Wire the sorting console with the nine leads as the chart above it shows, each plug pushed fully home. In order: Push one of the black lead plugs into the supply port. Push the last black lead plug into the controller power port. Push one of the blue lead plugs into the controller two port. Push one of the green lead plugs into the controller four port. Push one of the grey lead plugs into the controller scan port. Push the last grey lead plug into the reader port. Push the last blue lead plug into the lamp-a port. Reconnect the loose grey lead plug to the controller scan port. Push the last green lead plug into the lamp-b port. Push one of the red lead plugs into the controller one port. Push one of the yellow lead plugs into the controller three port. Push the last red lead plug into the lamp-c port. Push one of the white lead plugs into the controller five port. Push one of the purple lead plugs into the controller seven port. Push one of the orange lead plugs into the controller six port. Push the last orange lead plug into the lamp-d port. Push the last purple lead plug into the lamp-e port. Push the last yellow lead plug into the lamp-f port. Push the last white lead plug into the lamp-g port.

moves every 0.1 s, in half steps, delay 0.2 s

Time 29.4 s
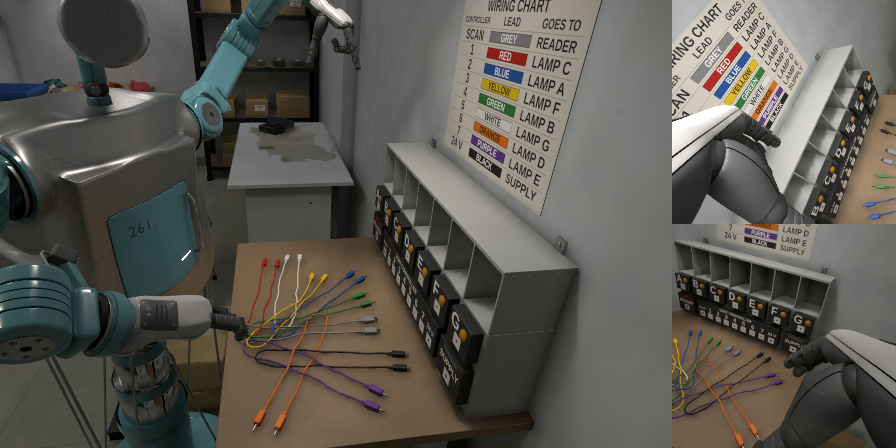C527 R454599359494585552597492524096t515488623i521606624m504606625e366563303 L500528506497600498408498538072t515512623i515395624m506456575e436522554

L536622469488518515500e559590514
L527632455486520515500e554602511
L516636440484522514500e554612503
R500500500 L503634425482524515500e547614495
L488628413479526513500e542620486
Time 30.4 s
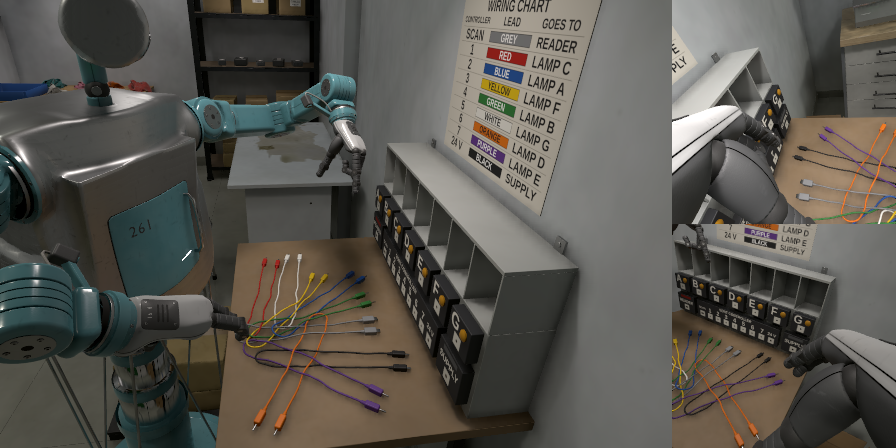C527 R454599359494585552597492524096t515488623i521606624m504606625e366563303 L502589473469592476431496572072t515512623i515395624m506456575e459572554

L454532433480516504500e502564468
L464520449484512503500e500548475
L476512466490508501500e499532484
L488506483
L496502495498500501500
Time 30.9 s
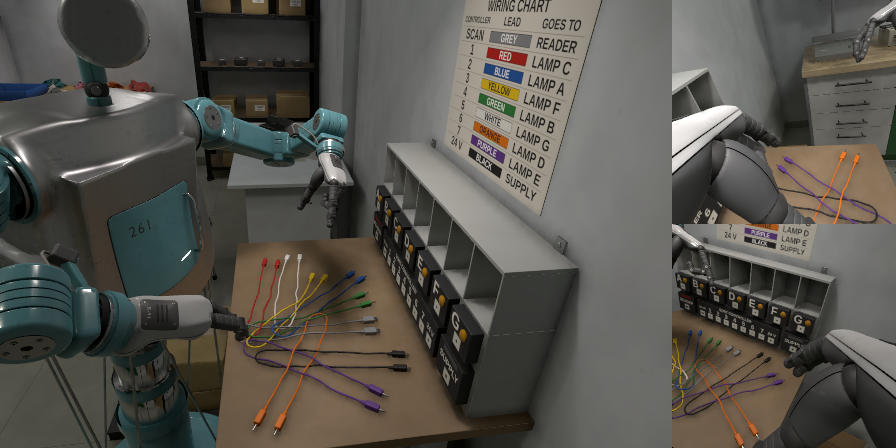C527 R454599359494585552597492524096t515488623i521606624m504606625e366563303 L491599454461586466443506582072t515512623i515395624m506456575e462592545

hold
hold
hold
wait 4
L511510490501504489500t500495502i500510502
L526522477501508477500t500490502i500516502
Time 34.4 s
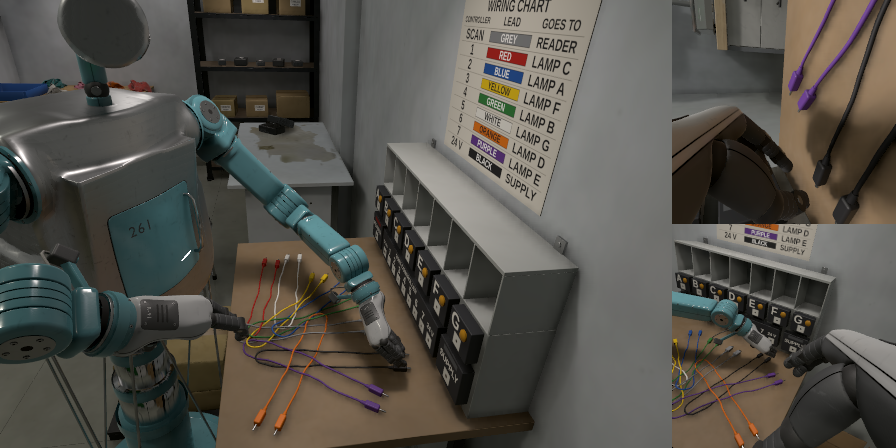C527 R454599359494585552597492524096t515488623i521606624m504606625e366563303 L539662417567575498504500600014t515473624i515433625m506456575e470616500

L498514501
hold
hold
hold
Lt500496500i500505500
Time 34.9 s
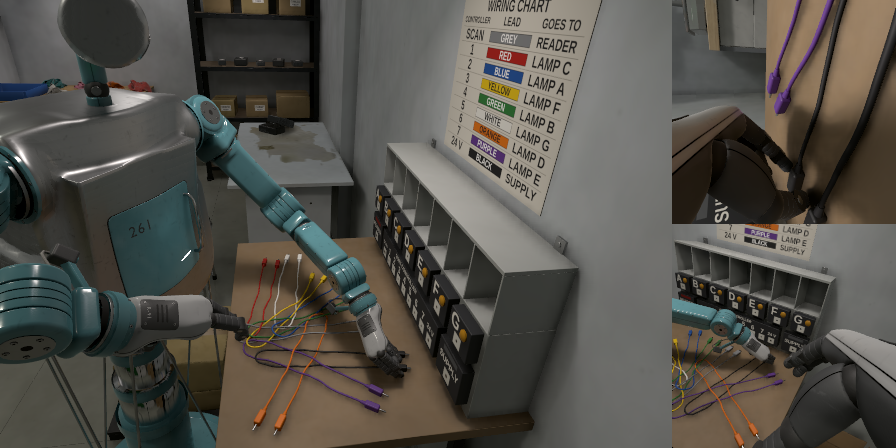C527 R454599359494585552597492524096t515488623i521606624m504606625e366563303 L538670416567574498504500600014t515473624i515433625m506456575e469618499

hold
Lt500496500i500505500
Lt500496500i500506500
Li500505500
Lt500497500i501506500
Lt500496500i500503500
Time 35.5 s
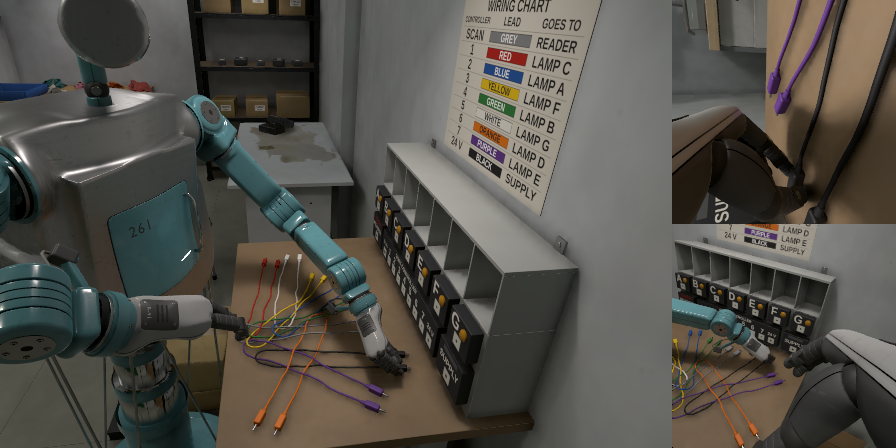C527 R454599359494585552597492524096t515488623i521606624m504606625e366563303 L538670416567574498504500600005t515468624i516440626m506456575e469618499

Lt500497499i501505498m500500499
Lt501492497i502510496m500500497
Lt501488496i502514495
Lt501487496i502512496m500500497
Lm501500497
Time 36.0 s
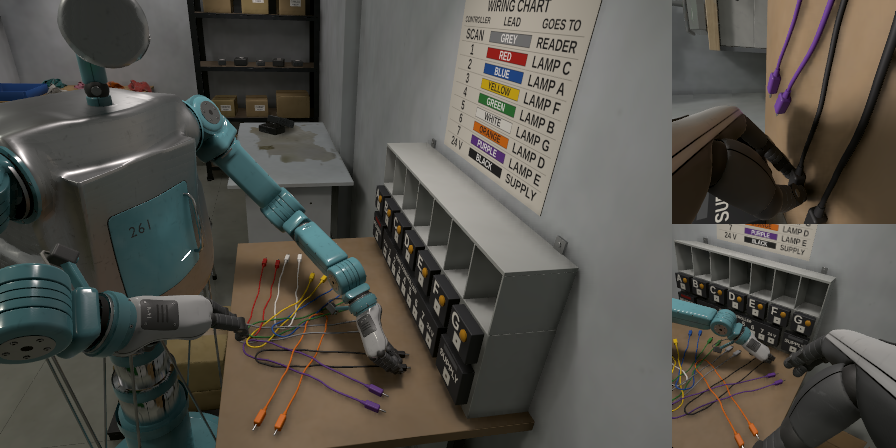C527 R454599359494585552597492524096t515488623i521606624m504606625e366563303 L538670416567574498504500600003t515467624i516444625m506456574e469618499

Lm501500497
Lt502487496m500500497
hold
Lm500500497
hold
hold
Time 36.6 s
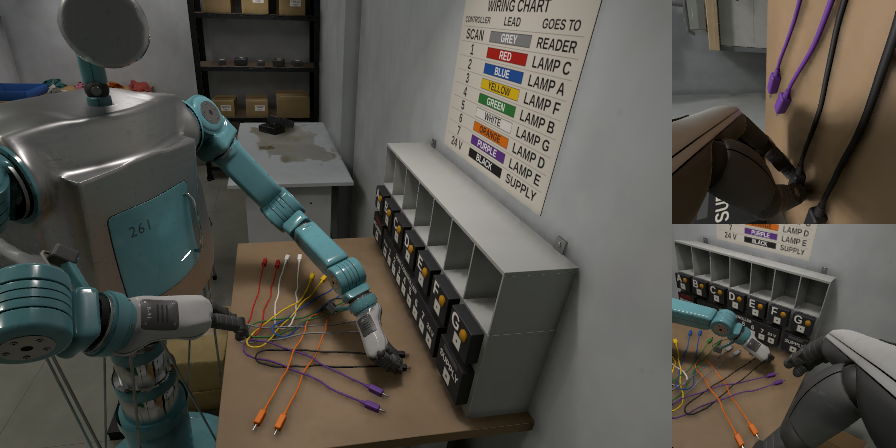C527 R454599359494585552597492524096t515488623i521606624m504606625e366563303 L538670416567574498504500600002t515467624i517444626m506456568e469618499

L500480500t502485495i502515494m500500497
L501460496t502484495
L507444483500496500500t503483495i503516494
L511442465500490500500m500499498
L520454441500482500500
L528474425500478500500
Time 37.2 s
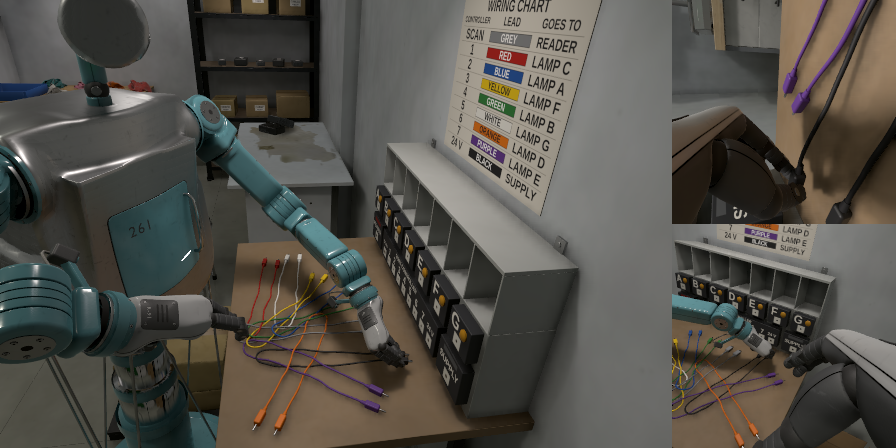C527 R454599359494585552597492524096t515488623i521606624m504606625e366563303 L539663415567574498503500600001t515466624i516444625m507456564e470617499

L530490431500480500500
L529498448500484500500
L527508472
L523512492
L513508502
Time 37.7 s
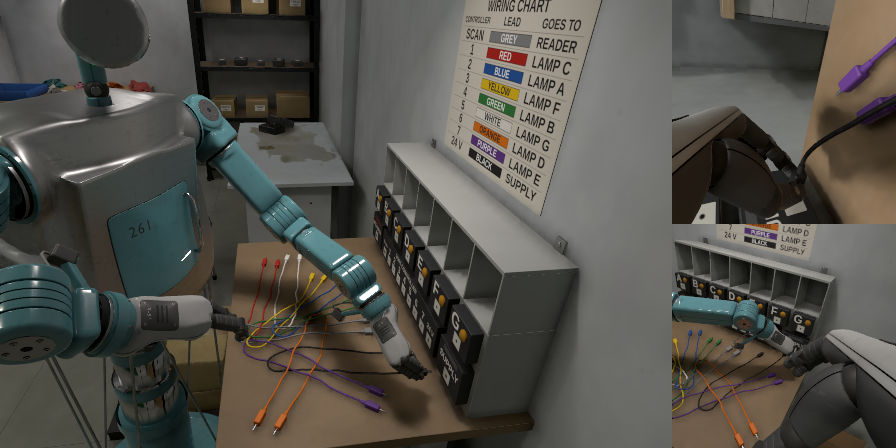C527 R454599359494585552597492524096t515488623i521606624m504606625e366563303 L546656400566574509486500599002t516466624i518444626m507455562e472615478

L504502501
hold
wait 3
L499502498
hold
hold
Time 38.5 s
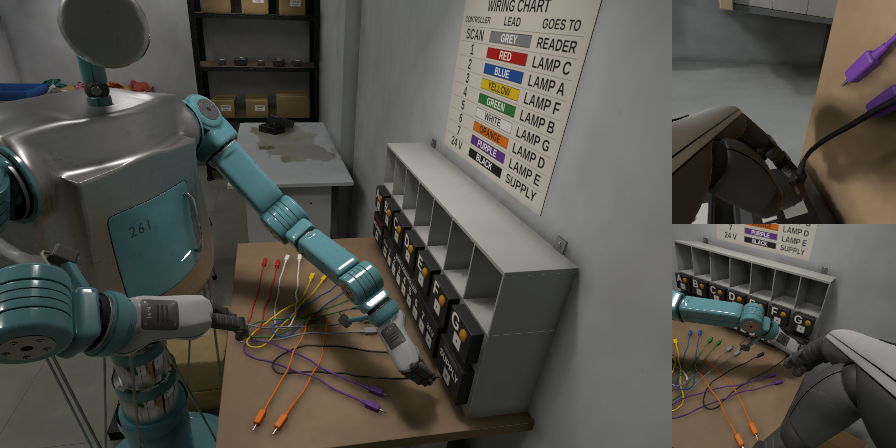C527 R454599359494585552597492524096t515488623i521606624m504606625e366563303 L549658399566574510486500599002t516466624i518444626m507455562e473613475

Lt504484495i501517493
hold
hold
hold
hold
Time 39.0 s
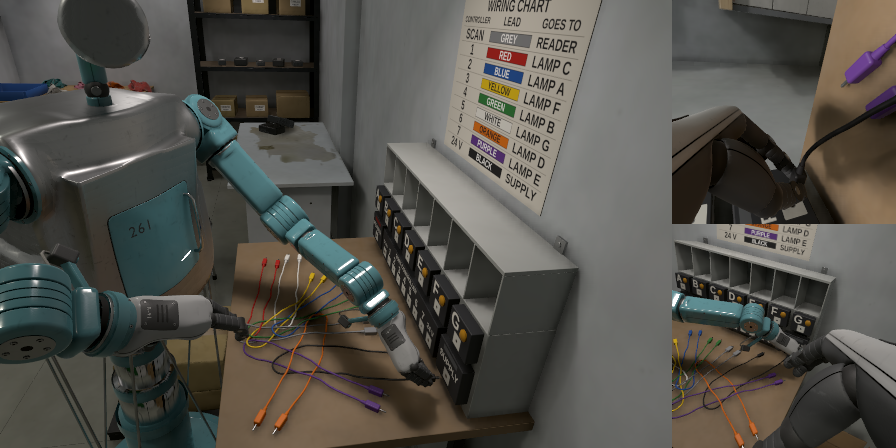C527 R454599359494585552597492524096t515488623i521606624m504606625e366563303 L549658399566574510486500599002t516466624i518444626m507455562e472613475

hold
hold
hold
hold
hold
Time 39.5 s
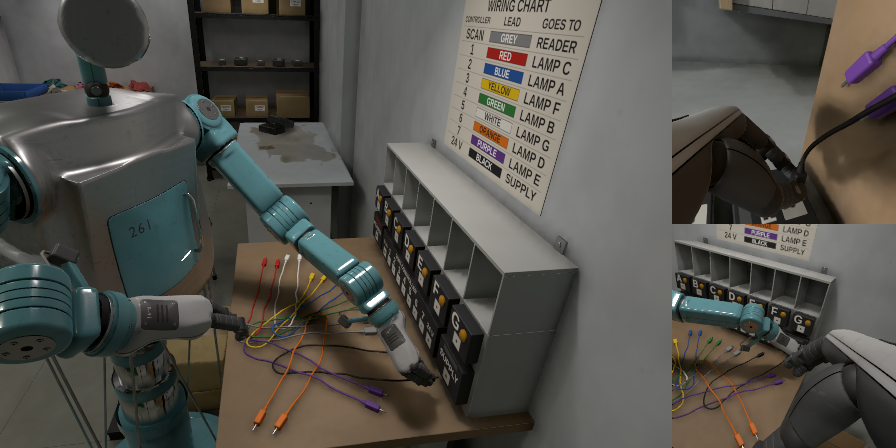C527 R454599359494585552597492524096t515488623i521606624m504606625e366563303 L549658399566574510486500599002t517466624i517444626m507455562e472613475

hold
hold
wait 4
L509500503501500497500
L518500504501500496500
L518500503
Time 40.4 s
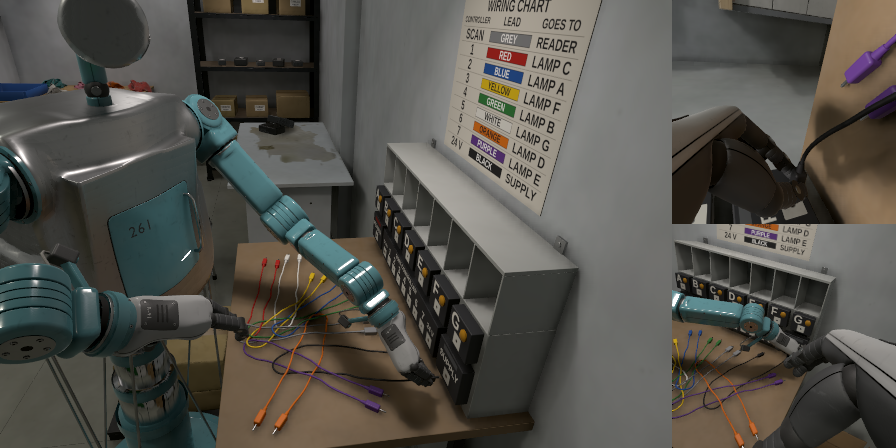C527 R454599359494585552597492524096t515488623i521606624m504606625e366563303 L549658399566574510486500599002t517466624i517444626m507455562e472613475

L513498502
L511498501
L511500501
hold
hold
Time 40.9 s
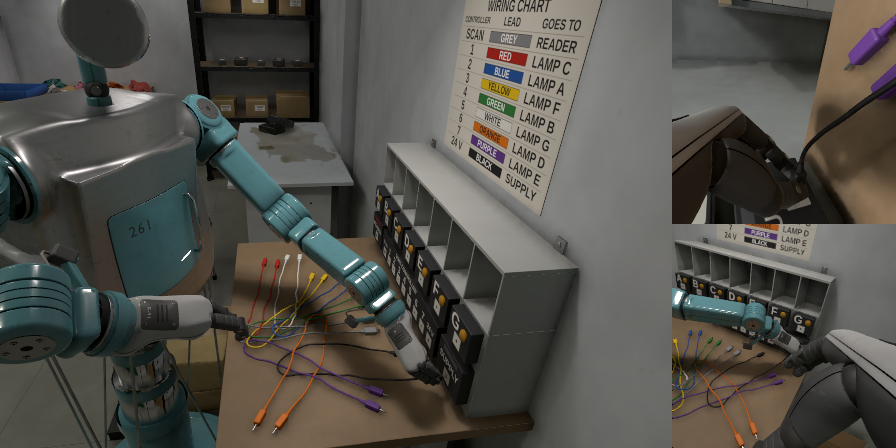C527 R454599359494585552597492524096t515488623i521606624m504606625e366563303 L553658399568573510486500599002t518466624i517444626m507455562e474612474

hold
L506500504500502500500t502475489i504525488m500500501
L508498506500504500500t503467484i506533482
L513498506t503467483i507533481
L515500508t502467484i507534481
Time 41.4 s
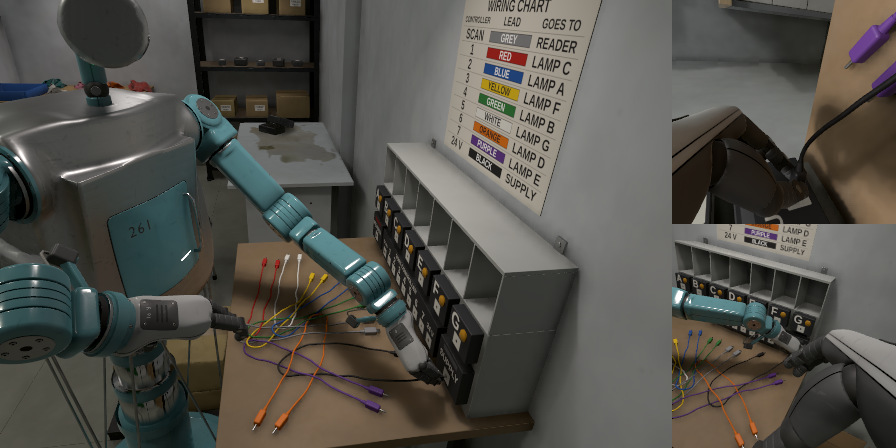C527 R454599359494585552597492524096t515488623i521606624m504606625e366563303 L553658399568573509486500599001t518466624i517444626m507455563e474611474

L518500511m500500499
L523500513
L525502513
L525502513
L523504513i507535480
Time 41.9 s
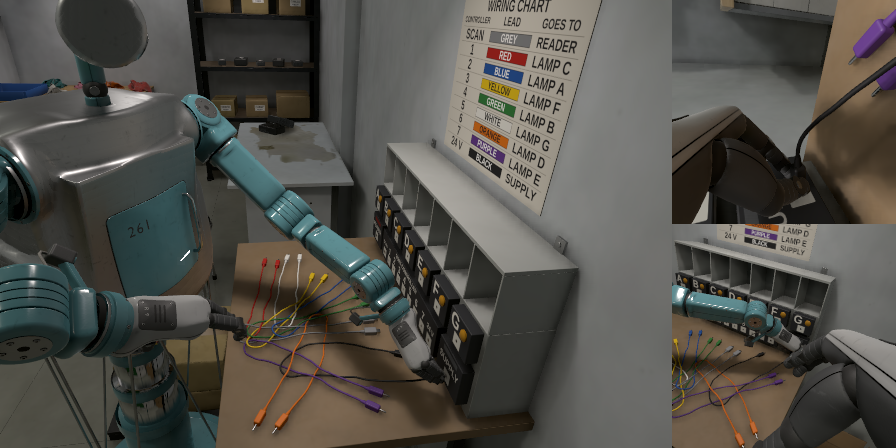C527 R454599359494585552597492524096t515488623i521606624m504606625e366563303 L555657399567574507488501599000t522464623i516444626m507455563e476610474

hold
hold
hold
L511502507t497484494i503519492
L503502501t499500500i500501500
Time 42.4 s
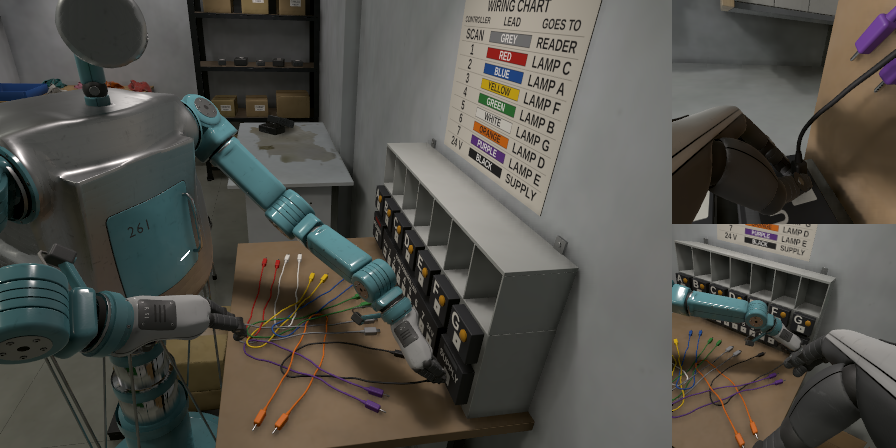C527 R454599359494585552597492524096t515488623i521606624m504606625e366563303 L555657399567574507488501599000t525463623i516444626m507455562e476609474

L500502500t500501500i500499500
Lt500501500i500498500
L493506498501496502500t499501500
L486508496501494502500t499502500i500498500
L487508498503494501500t495507500i499492499m500501504
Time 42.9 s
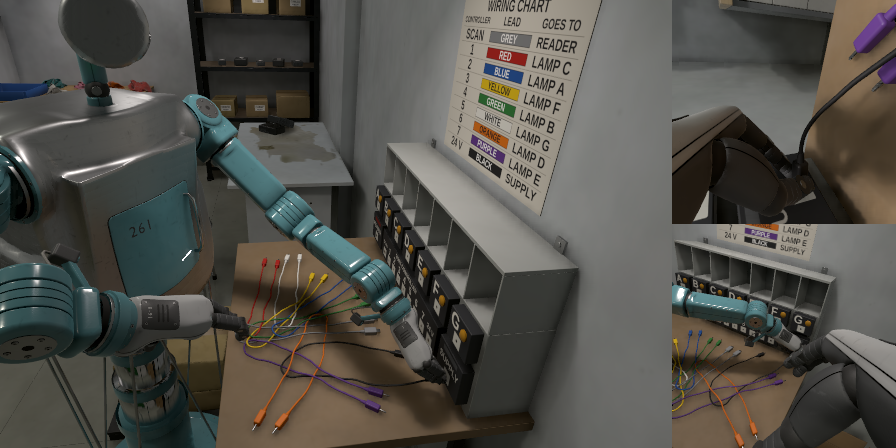C527 R454599359494585552597492524096t515488623i521606624m504606625e366563303 L555657400568573509487500599003t526466623i516441626m507455562e476610474

Lt492509500
L500500500500500500500t492505501i499495500m500501508
Lt495501500m500500505
Lt497499500
Lt498495500i500505500m499500505
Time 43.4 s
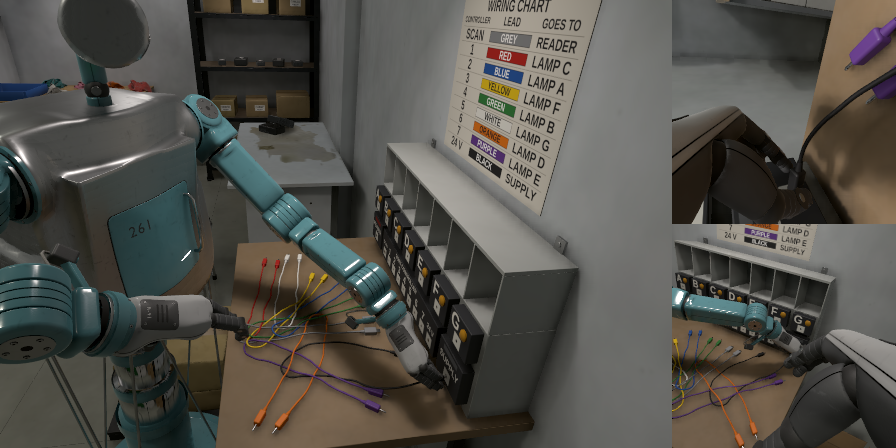C527 R454599359494585552597492524096t515488623i521606624m504606625e366563303 L553658399566574511484499599014t517474624i515433625m507457569e474611473

L500498500498502501500i501507500
Li501507500
Lt500496500i501507499m500500501
Lt500496500i501507500
Lt500501500i500504500
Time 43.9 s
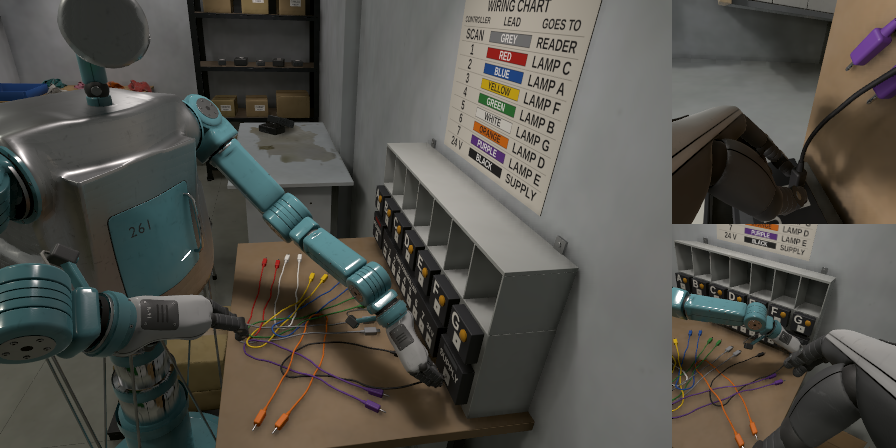C527 R454599359494585552597492524096t515488623i521606624m504606625e366563303 L553658399566574510485500599006t515469624i516440626m506457574e474611473

Lt501490497i502511496m500500499
Lt502477491i504522489m500500497
Lt504468486i506528484
L500500500m500500497
Lt504469486i505528485m500500497
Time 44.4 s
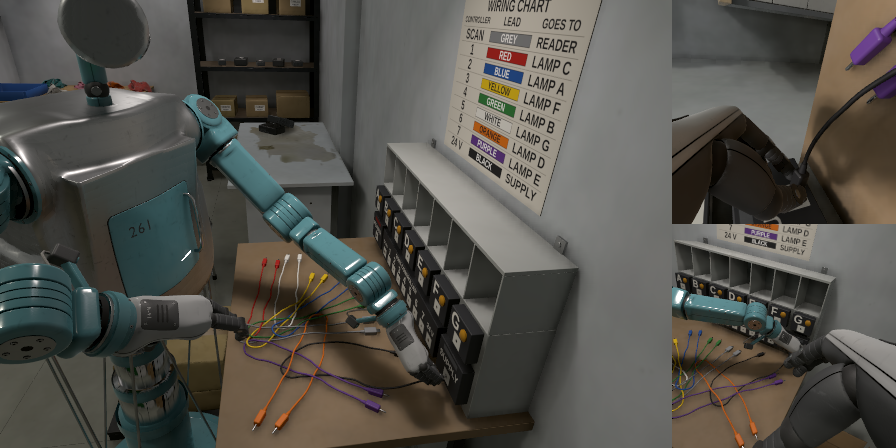C527 R454599359494585552597492524096t515488623i521606624m504606625e366563303 L553658399566574510485500599002t515467624i517445625m506457572e474611473

Lt504482492i503515492m500500497
Lt506480491i504517490m500500497
Lt504503503i499494504m500500505
Lt504501503
Lt504499503i499497503
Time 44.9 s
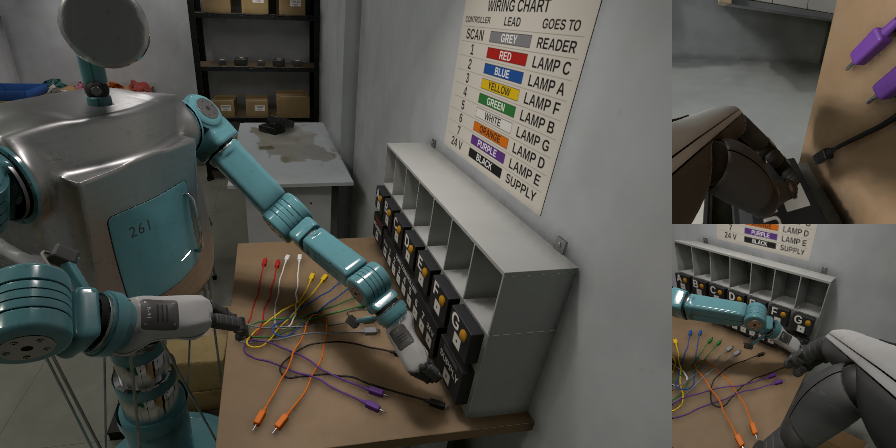C527 R454599359494585552597492524096t515488623i521606624m504606625e366563303 L553658399566574510485500599000t511459621i518454622m506456568e474611473

L500502500t503496501
Lt502491497i501509497m500500499
Lt504479491i504522490m500500497
Lt503482492i503519492
Lt503491496i502510496m500500499
Lt502506499i499493500m500500502
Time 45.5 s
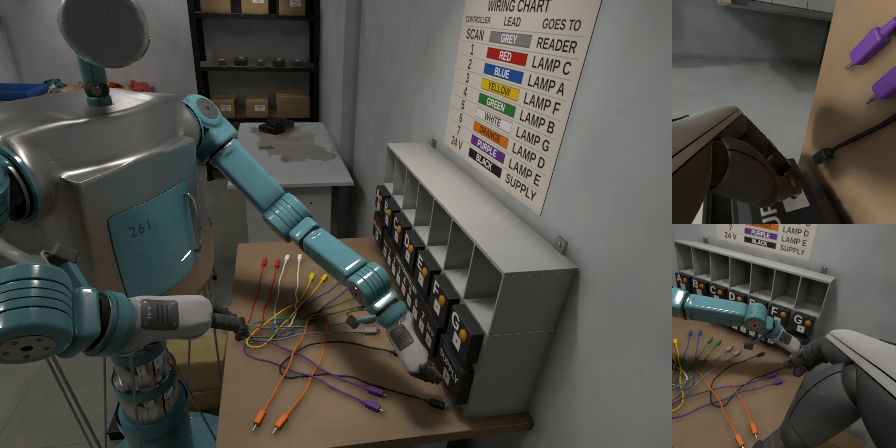C527 R454599359494585552597492524096t515488623i521606624m504606625e366563303 L553658399566574510485500599000t513458624i517450625m506456572e474611473

Lt502516500i498480502m500500503
Lt501516501i498482501
Lt500512501
hold
Lt500501500i499499499
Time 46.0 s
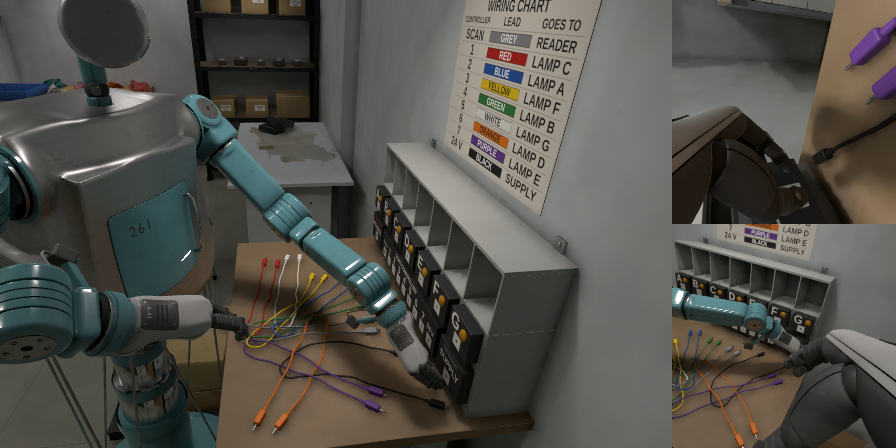C527 R454599359494585552597492524096t515488623i521606624m504606625e366563303 L553658399566574510485500599012t515472624i516433626m506457574e474611473

hold
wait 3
L497496499
L484484497t500499500
L471466495500502500500
L470442491500514500500
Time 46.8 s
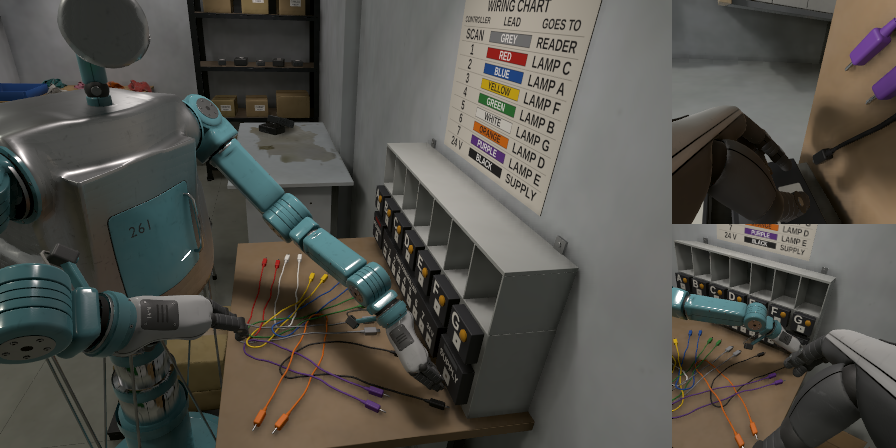C527 R454599359494585552597492524096t515488623i521606624m504606625e366563303 L553658399566574510485500599016t515475624i515432625m506456574e474611473

L479432486500526500500
L505470484501538502500
L528520484501544502500
L537550490500536500500
L530560496498522501500
